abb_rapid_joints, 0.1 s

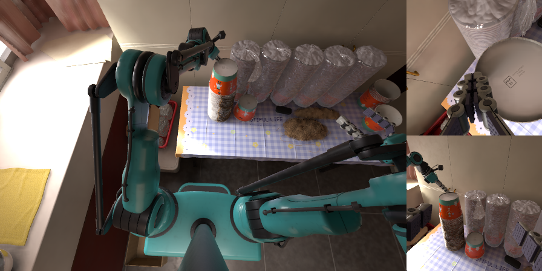R joints 79 10 137 78 104 99, 334 -450 667, 89 42 -20, 38 -90 -21, 116. L joints -12 45 125 15 58 145, 759 -38 464, 47 -32 -82, -66 -75 -8, 0. Torso joints 386. Camera 33 0 1149, 40 2 -92, 4 -100 0
T_ROB_R: MoveAbsJ [78.7,10.3,137.5,78.3,103.8,99.1], vmax, fine, tool0;
T_ROB_R: g_MoveTo 116.0;
T_ROB_L: MoveAbsJ [-12.2,45.4,124.7,15.0,57.9,144.9], vmax, fine, tool0;
T_ROB_L: g_MoveTo 0.0;
Set_torso [385.9];

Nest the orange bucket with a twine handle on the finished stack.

T_ROB_R: MoveAbsJ [78.7,10.3,137.4,78.3,103.8,99.1], vmax, fine, tool0;
T_ROB_L: MoveAbsJ [-12.2,45.5,124.7,14.9,57.9,145.0], vmax, fine, tool0;
